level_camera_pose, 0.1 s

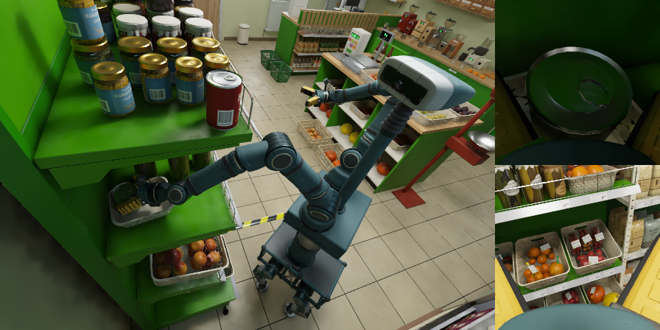R 378 606 1143, -100 7 -4, -5 -6 100, 87. L -326 686 485, -96 27 8, 8 0 100, 87. Camera 1956, 9 71 70, 99 -13 0
R595652536400507496495494600087 L419672371404527508508500600087

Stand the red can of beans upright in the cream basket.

R594652536 L419669371404528508508500600087
